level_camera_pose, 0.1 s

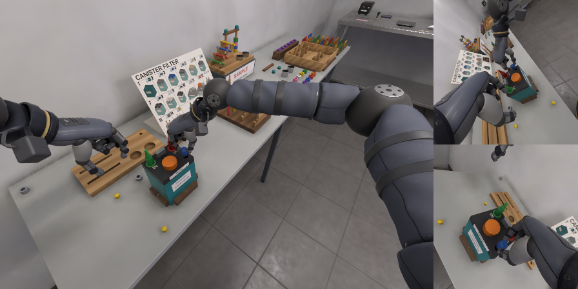R -102 431 400, 0 100 0, -98 0 18, 7, tips 16 33 124, 16 64 125, 6 45 63, -10 43 56, -22 42 51. L -236 330 267, 0 100 0, -57 0 -82, 28, tips 15 -17 124, 15 -77 125, 7 -44 74, -10 -40 66, -21 -39 59. Base. Head -6 46. Camera 622, 0 72 70, 100 0 0
R475608350500600500402500518007t500500500i500500500m500500500r500500500l500500500 L441582317500600500443500418028t500500500i500500500m500500500r500500500l500500500 B500500500 E500500

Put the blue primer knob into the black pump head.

R475608350499600501402499518000t500510497i501489497 Lm500499499 E499500
